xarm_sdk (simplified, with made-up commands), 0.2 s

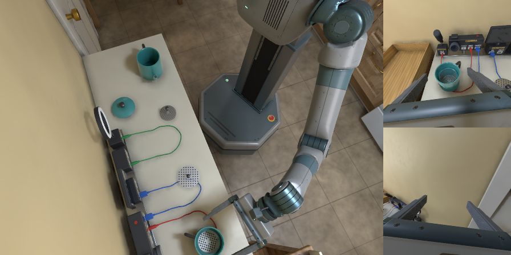R 491 -410 1433, 95 7 -29, 8 -100 -1, 128. L 733 403 991, 76 -18 -62, -22 -97 0, 128. Base. Camera 784 322 1917, -25 -25 -94, -72 70 1
right.set_servo_cartesian([491.3, -410.0, 1433.3, -179.0, -73.0, 3.3])
right.set_gripper_position(850)
left.set_servo_cartesian([733.5, 402.7, 990.5, 179.7, -51.3, -12.7])
left.set_gripper_position(850)
base.move(0.0, 0.0, 0.0)

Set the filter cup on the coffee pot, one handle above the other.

right.set_servo_cartesian([491.6, -410.1, 1433.1, -179.0, -73.0, 3.4])
left.set_servo_cartesian([750.1, 399.1, 966.8, 180.1, -51.4, -13.0])
